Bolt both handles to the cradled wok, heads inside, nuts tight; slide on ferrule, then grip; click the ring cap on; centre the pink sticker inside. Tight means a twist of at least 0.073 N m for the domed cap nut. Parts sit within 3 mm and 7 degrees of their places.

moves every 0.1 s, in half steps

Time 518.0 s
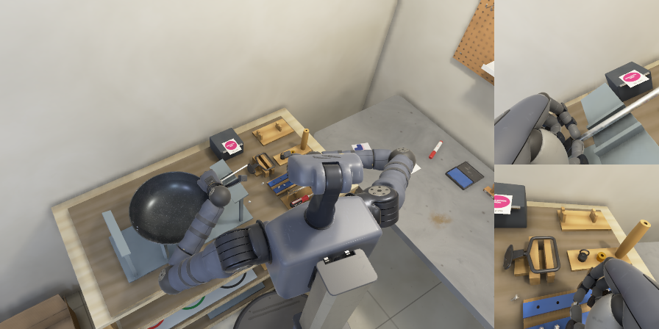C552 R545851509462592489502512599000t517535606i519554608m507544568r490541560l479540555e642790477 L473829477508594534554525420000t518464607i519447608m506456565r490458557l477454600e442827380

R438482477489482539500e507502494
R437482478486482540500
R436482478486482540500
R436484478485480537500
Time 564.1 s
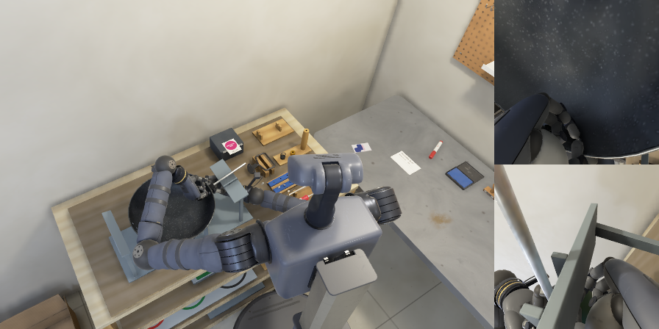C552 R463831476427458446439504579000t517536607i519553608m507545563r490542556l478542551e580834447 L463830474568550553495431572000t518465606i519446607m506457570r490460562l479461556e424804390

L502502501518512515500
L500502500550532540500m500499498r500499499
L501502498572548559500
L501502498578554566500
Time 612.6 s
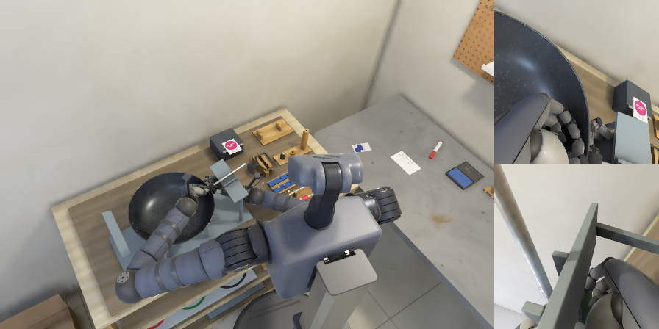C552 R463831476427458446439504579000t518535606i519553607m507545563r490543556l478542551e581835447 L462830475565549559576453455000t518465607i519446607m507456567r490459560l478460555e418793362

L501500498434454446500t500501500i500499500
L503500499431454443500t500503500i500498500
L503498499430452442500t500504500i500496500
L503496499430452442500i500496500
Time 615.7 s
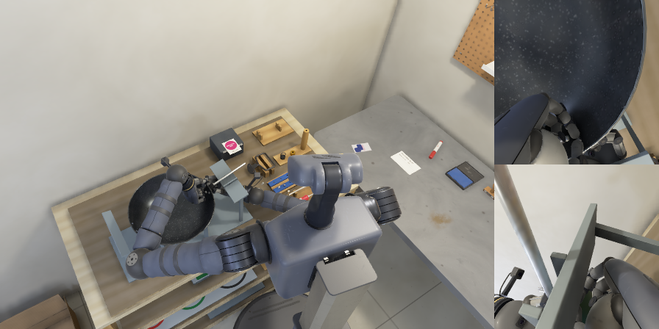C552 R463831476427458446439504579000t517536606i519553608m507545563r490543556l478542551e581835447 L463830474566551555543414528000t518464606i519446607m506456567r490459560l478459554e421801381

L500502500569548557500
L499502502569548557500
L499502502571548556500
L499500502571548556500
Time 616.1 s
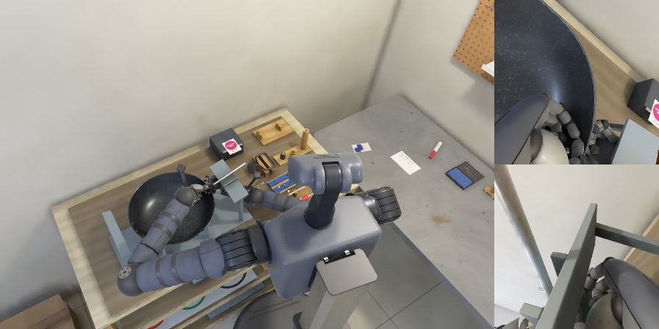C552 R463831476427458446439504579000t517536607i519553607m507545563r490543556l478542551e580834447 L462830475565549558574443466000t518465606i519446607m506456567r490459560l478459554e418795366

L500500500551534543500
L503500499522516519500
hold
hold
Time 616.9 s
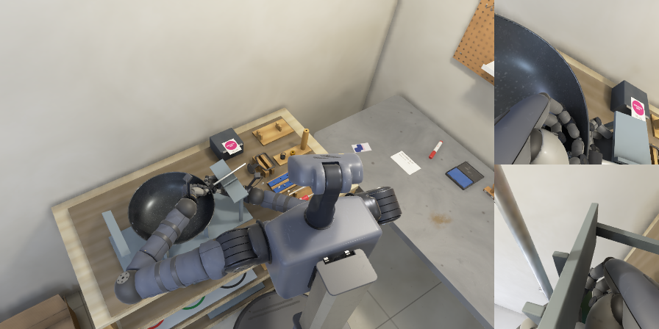C552 R463831476427458446439504579000t517536606i519553607m507545563r490543556l478542551e581834447 L462830475565549559576459450000t518464606i519446607m506456567r490459560l478459554e418793360

L501500498447462456500t500499500i500501500
L501500498434454446500t501501500i500499500
L501500498431454443500t501502500i500497500e504520570
L501498498430452442500t500504500i499496500
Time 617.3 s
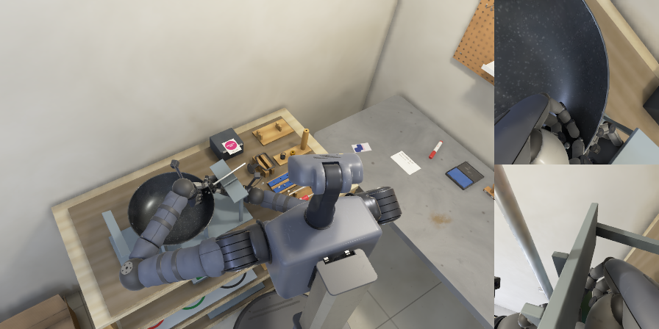C552 R462831476427458446439504579000t518536607i519553607m507545563r490543556l478542551e580834447 L462830474565550557559419504000t519466606i519444607m506456567r490459560l478459554e419797371

L501496498428452441500t500503500
L503494499428452441500i500499500
L502496501432454445500t500499500i500498500m500500502r500500502l500500502
L504498502455470464500t499499500m500500505l501502503
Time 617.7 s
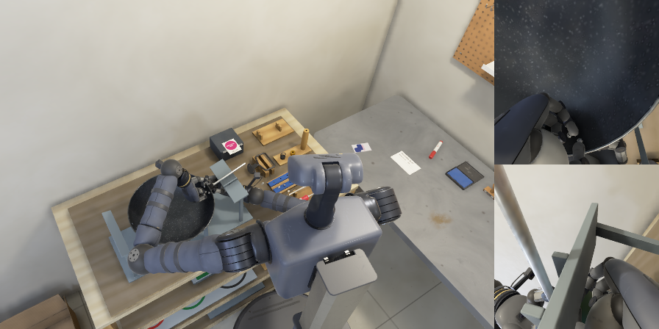C552 R462831476427458446439504579000t518536607i519553607m507545563r490543556l478542551e580834447 L463830474567551554513420558003t518467606i519441607m506456568r490459561l478460555e422801385

L504500502478486481500i499498501m500500505l501501504
L504500502m500501503r500500502l501501503
L502500501m500500502r500500502l500500502
Li500499500r500500502
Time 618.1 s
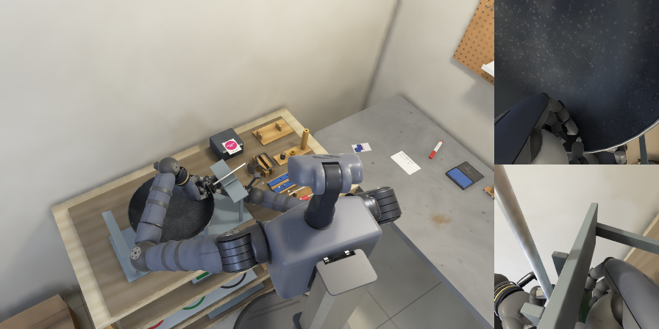C552 R463831476427458446439504579000t518536607i519553607m507545563r490543556l478542551e581834447 L463830474568550554507423563003t517466606i518440608m506457573r490459564l479461559e423802388

Lr500500502
Lt500501501
hold
hold
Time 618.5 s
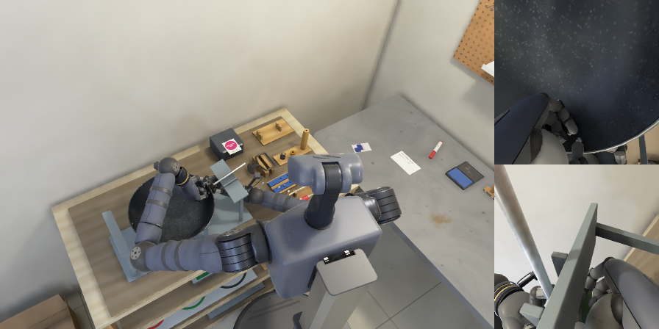C552 R463831476427458446439504579000t518536607i519553607m507545563r490543556l478542551e581834447 L463830474568550554507423563004t517466606i518439608m506457573r490459565l478461559e423802388

hold
hold
hold
Lt500498501i500502500m500500501r500500501
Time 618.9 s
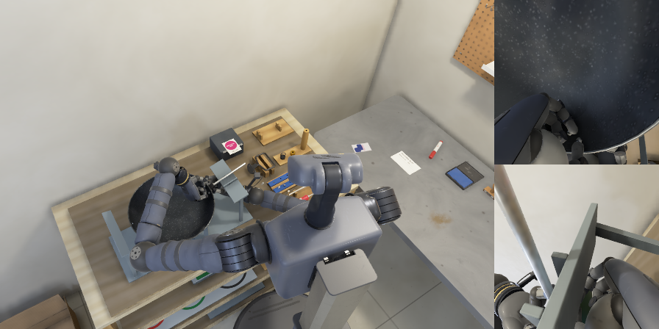C552 R463831476427458446439504579000t518536607i519553607m507545563r490543556l478542551e580834447 L463830474568550554507423563003t517466606i518439608m506457573r490459565l478461559e423802388

Lt500496500i500505500
Lt500496500
Lt500502500i500505500
Li500505500
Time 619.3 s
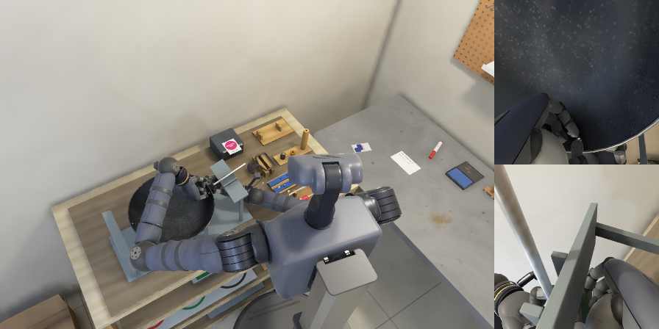C552 R463831476427458446439504579000t517536607i519553607m507545563r490543556l478542551e581834447 L463830474568550554507423563000t517465606i519445608m506457574r490459566l478461559e423802388

Li500505500
Lt500499500i500501499
Lt501496499i501502498m500500498r500500498l500500499
Lt501495498m500500497r500500497l501500497
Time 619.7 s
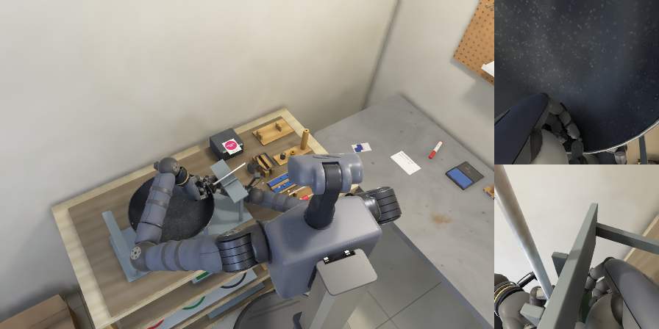C552 R463831476427458446439504579000t517536607i519553607m507545563r490543556l478542551e580834447 L463830474568550554507423563000t517465606i519446608m506457573r490459565l478461559e423802388

Li501504498m500500497
Lm500500497r500500497
Lt500496498i500505497m500500497r500500497l500499498
L502500501502500501500t500495498m500500497l500500498
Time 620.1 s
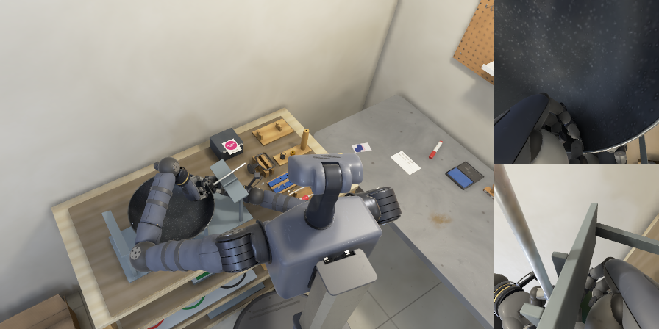C552 R463831476427458446439504579000t517536607i519553607m507545563r490543556l478542551e580834447 L463830474568550554507423563000t517465606i519446608m507457569r490459561l479460555e423802388

L500502500522516519500t501494498i501506497m500500497r500500497l500499498
L500502500551536543500
L500502500566546554500t501496499i501504498m500500497r500499498l500499498
L500502500569546557500
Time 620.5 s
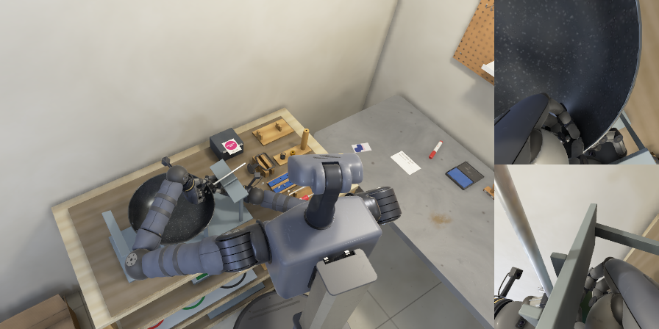C552 R463831476427458446439504579000t517536607i519553607m507545563r490543556l478542551e580834447 L463830474566551555545414524000t518465606i519446608m507457566r490459559l479459553e421800381

L500502500570546558500t500497499m500499500l500499500
L499502502570548558500
L498500504569548557500
L499500502568546555500
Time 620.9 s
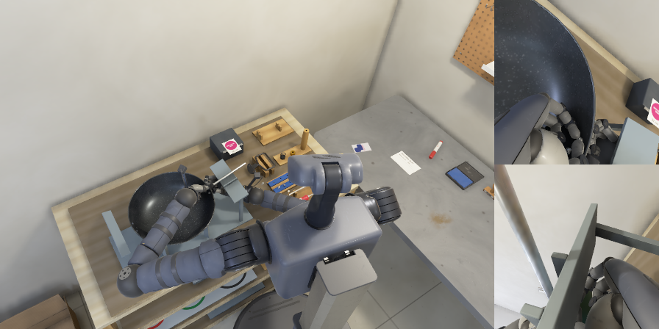C552 R463831476427458446439504579000t517536607i519553607m507545563r490543556l478542551e581834447 L462831475565550558575445463000t518465606i519446608m507456566r490459559l478459553e419795365

L502498501547532537500e498480460
hold
L501500503504500502500
hold
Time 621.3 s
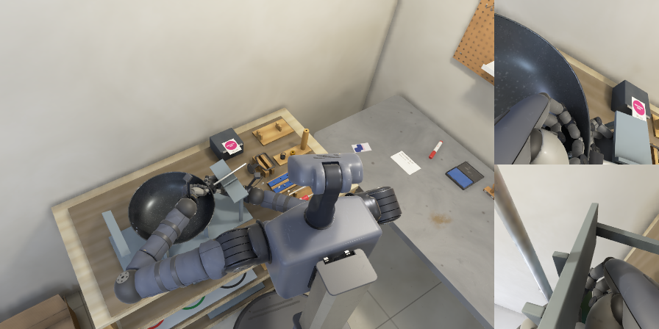C552 R463831476427458446439504579000t517536607i519553607m507545563r490543556l478542551e581834447 L462831475565549558576461448000t518465606i519446608m507456566r490459559l478459553e418792360

hold
hold
Lt499497498m500500501r500500501l500501501
Lt499499499i500501499
L500500500t500501500i500499500m500500499r500500499l500499500
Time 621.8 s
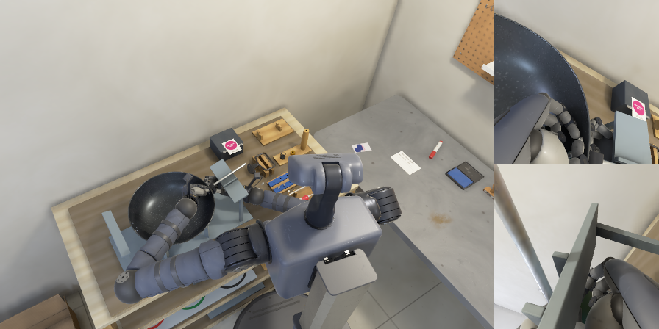C552 R463831476427458446439504579000t517536607i519553607m507545563r490543556l478542551e581834447 L462830475565549559576461448000t518465606i519446607m507456567r490459559l478460554e418793360

Lt500502500i500498500m500500499r500500499l500499499
Lt500504500i500497500
Lt500505501i500496500
Lt500504501
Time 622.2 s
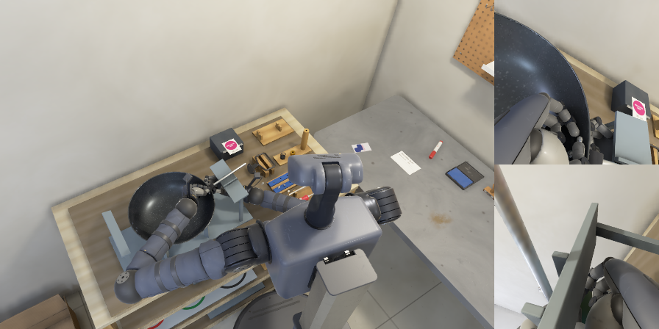C552 R463831476427458446439504579000t517536607i519553607m507545563r490543556l478542551e580834447 L462831475565549559576460449003t519467606i519442607m507456566r490459558l478458553e418793360

L500498500500500500500t500503501
Lt500503501
L500498500
L498498499
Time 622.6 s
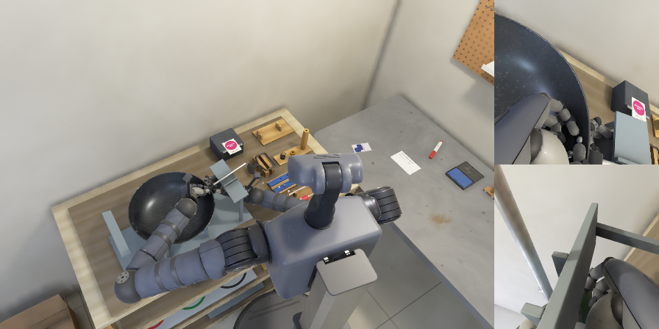C552 R463831476427458446439504579000t517536607i519553607m507545563r490543556l478542551e580834447 L462830475565549559576460449006t518470606i519442607m507456566r490459558l478458553e418792360

L496498498
L497498497t500499500i499498500m500500502r500500502l500500501
L497498497t499497500m500501505
Lm500500506l501502503
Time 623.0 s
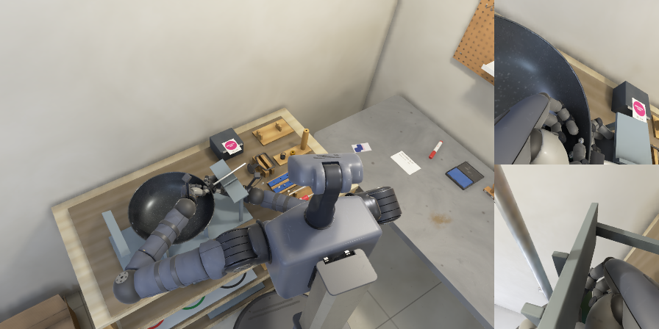C552 R462831476427458446439504579000t517536607i519553607m507545563r490543556l478542551e580834447 L461830474565549559576461449005t518469607i518440607m507456569r490459560l478459554e418791359

Lm500500505r500500502l501502504
Ll500501503
Lm500500502r499500502l500500502
Lr499500502l500500502
hold
Lt500499500r500500502
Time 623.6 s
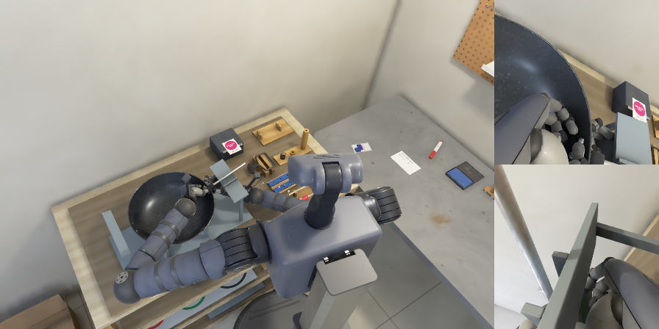C552 R462831476427458446439504579000t517536607i519553607m507545563r490543556l478542551e580834447 L461830474565549559576460449004t518467607i518440607m507456574r490459564l478460559e418791359

Lr500500502
L499498497t500495500i500504501r500501502
L497496497
L494496493496498498500i501505500
L493496490486496496500i501506500
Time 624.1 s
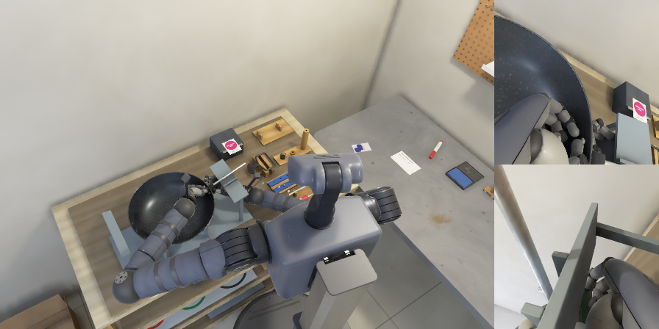C552 R462831476427458446439504579000t517536607i519553607m507545563r490543556l478542551e580834447 L461829473565549559576459450000t518463607i519443608m507456574r490460566l478460559e418790359

L494496489480496495500t500499499i501505499
L498496490482496496500t500498500i500504500
L501498494486496496500t500497500
Lt500496500i500501500
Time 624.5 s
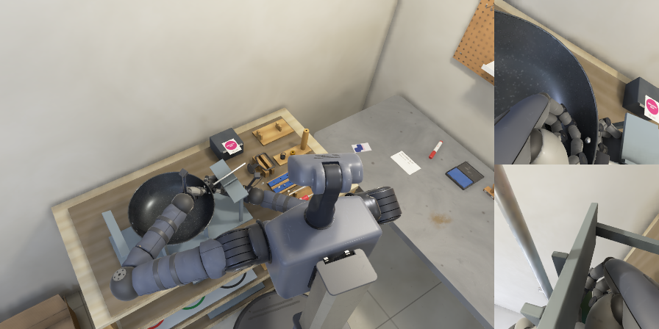C552 R462831476427458446439504580000t517536607i519553607m507545563r490543556l478542551e580834447 L460829471564554554576451458000t518461607i519448608m507456574r490460566l478460559e417788361

Lt500500499i500502499
Lt501498498i501504498m500500499r500500499l501500499
Lm500500497r500500497l501500498
Lt500497499l500500497
Lm500500497r500500497
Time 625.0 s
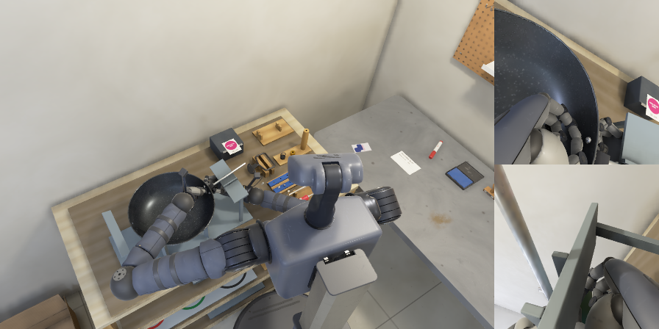C552 R462831476427458446439504579000t517536607i519553607m507545563r490543556l478542551e580834447 L460829471565554554576450458000t518461606i520449608m507456571r490460563l479460557e417788361

Lm500500497r500499498l500500498
Lr500499498
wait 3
Lt500498499i500502499
hold
Li500501498
Rt501504498i501497499
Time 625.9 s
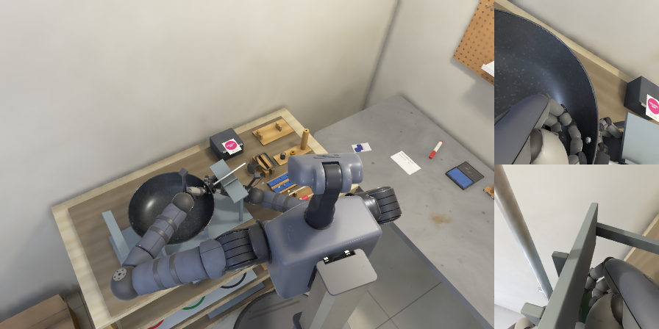C552 R462831476427458446439504579000t517536607i519553607m507545563r490543556l478542551e580834447 L460829471565554554576451458000t517460606i519449608m507456568r490459561l478460555e417788361

Rt500502499i500499499
Rt500499500i500501500
Rt500498500i500502500
Rt500496500i499504500
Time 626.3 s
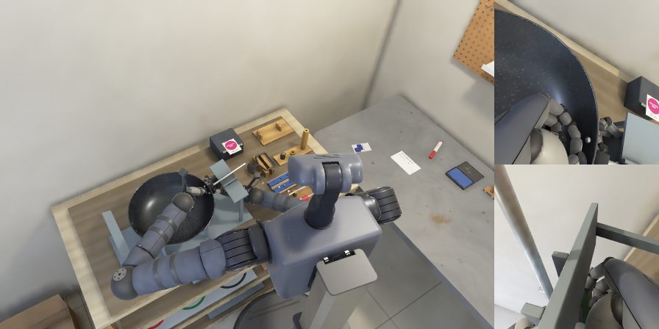C552 R462831476427458446439504580000t517535606i519554607m507545563r490543556l478542551e580834447 L460829471565554554576451458000t517460606i519449607m507456568r490459561l478460555e417788361

Rt501494501i499505500
hold
hold
Rt502498500
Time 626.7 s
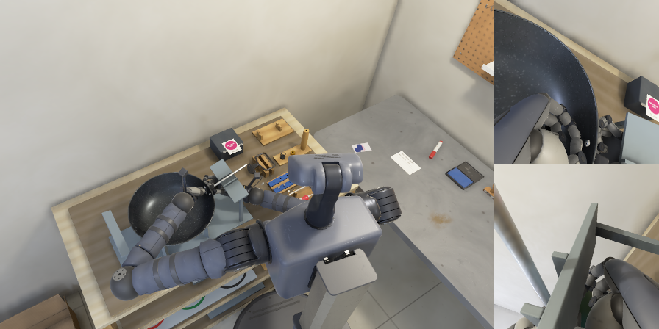C552 R462831476427458446439504579006t516530607i518558607m507545563r490543556l478542551e580834447 L460829471565554554576451458000t517460606i519449607m507456568r490459561l478460555e417788361

Rt502498500 Lt501499499
hold
Lt500499499
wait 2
R502500501t502500501
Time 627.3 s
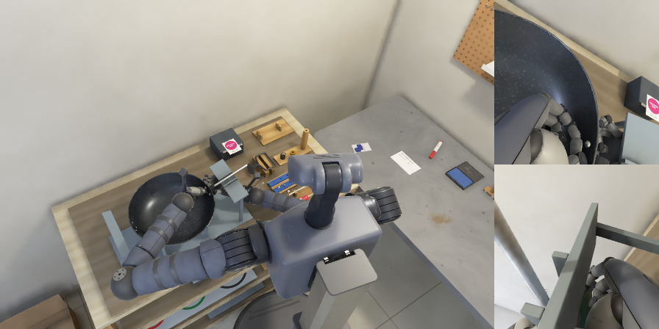C552 R462831476427458446439504579008t517529606i518559607m507545563r490543556l478542551e580834447 L460829471565554554576451458000t517461606i519449607m507456568r490459561l478460555e417788361

R504502502
R506502505
R508504506
R511508509t501500500
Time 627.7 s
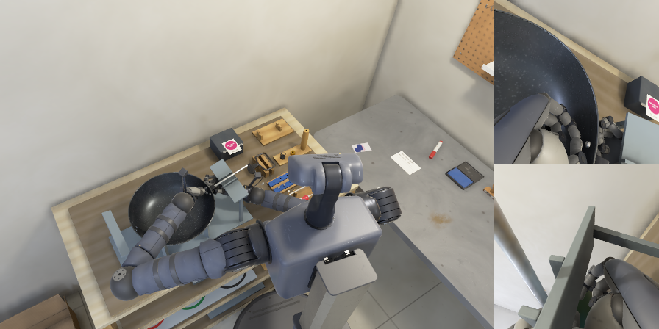C552 R464831477427458446439504580008t518529607i518559607m507545563r490543556l478542551e581834447 L460829471565554554576451458000t517461606i519449607m507456568r490459561l478460555e417788361

R513512510
R508520506t500501500i500502500m500500501r500499501l500500501
R504530502t499503499m500499505r500498504l501498503
R501528498500502500500m500500506r500499503l501497504
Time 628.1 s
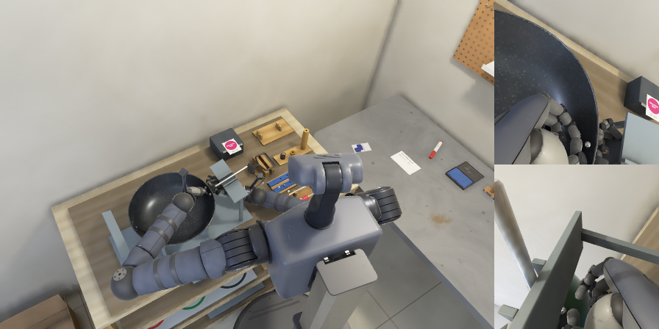C552 R465836478427458446439504579007t518530607i518560607m507545565r490542557l478541552e580834447 L460829471564554554576451458000t517461606i519449607m507456568r490459561l478460555e417788361

R500522500m500500506r500499506l500499504
R500512500t500501500m500500505l500500503
R500504500t500501500m500499505l500500503
Rr500500502
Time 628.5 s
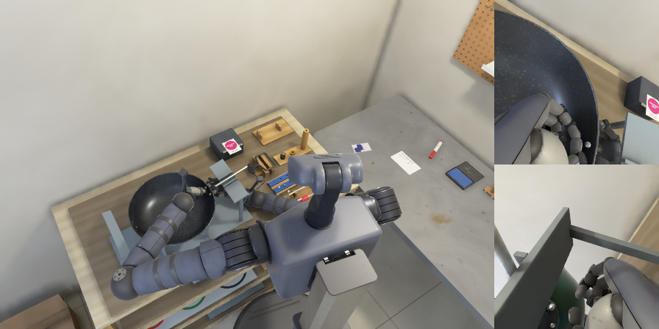C552 R465839478426458447440504580005t518532606i518561607m507544572r490541563l478540557e579834446 L460829471565554554576451458000t517461606i519449607m507456568r490459561l478460555e417788361

Rr500500502l500500502
Rr500500502
R498494499502498501500l501500501
R498490499503494503500r500499501
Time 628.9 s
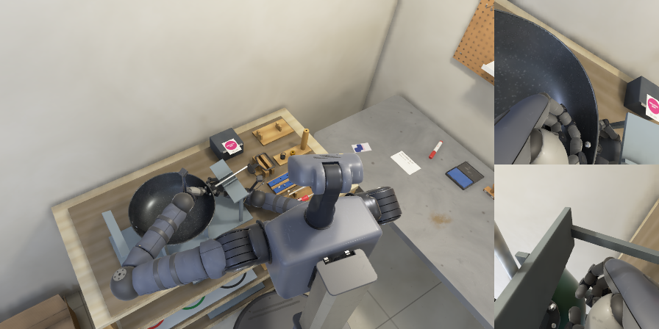C552 R465838478427458446439503579004t518533606i518561607m507544574r490541565l478540559e579834446 L460829471565554554576451458000t517461606i519449607m507456568r490459561l478460555e417788361

R497486497502490505500
R496484498503490503500
R496482498505490504500
R498482499504490506500
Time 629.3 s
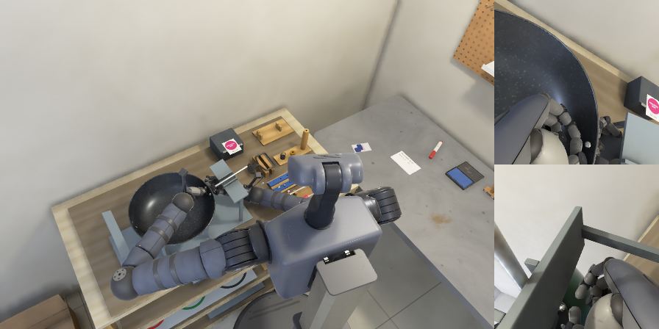C552 R465834477433457439433499575004t518533606i518561607m507544574r490540566l479540559e577832449 L460829471565554554576451458000t517461606i519449607m507456568r490459561l478460555e417788361

R496482498504490506500
R496484498503492503500
R495488496
R495494496502498501500
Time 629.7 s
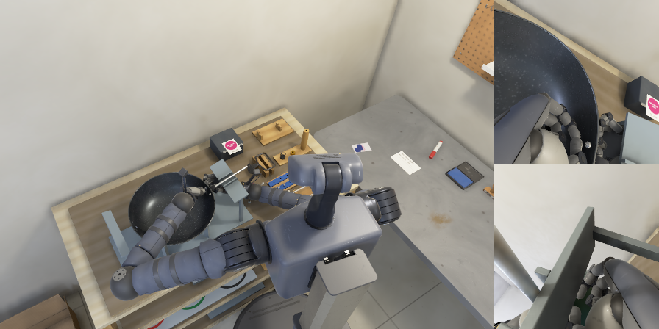C552 R464831476437456436430496571004t518533606i518561607m507544574r490540566l479540559e574830451 L460829471565554554576451458000t517461606i519449607m507456568r490459561l478460555e417788361

R495496496
R495496496
R496496494
Lt500498499
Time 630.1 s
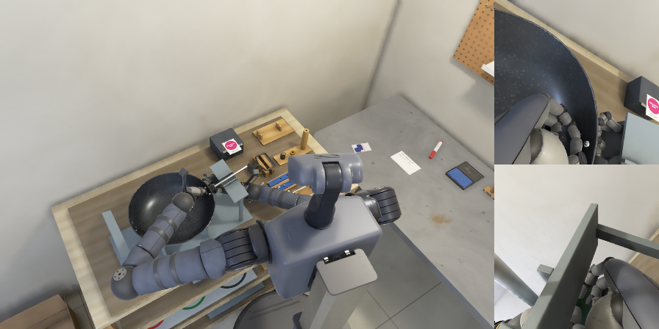C552 R463831476437457435430496571003t518533606i518561607m507544574r490540566l479540559e574830451 L460829471565554554576451458000t517461606i519449607m507456568r490459561l478460555e417788361

R497498497
Rt500499501
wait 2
R500498500t500498502
R502500501
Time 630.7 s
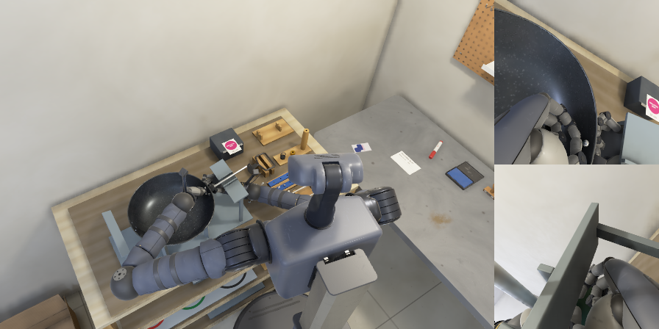C552 R463831476437457435430496571004t518533606i518561607m507544574r490540566l479540559e574830451 L460829471565554554576451458000t517460606i519449607m507456568r490459561l478460555e417788361

R504502502499500502500
R505502502
R508506501498502499500
R511510500499504497500t500500499
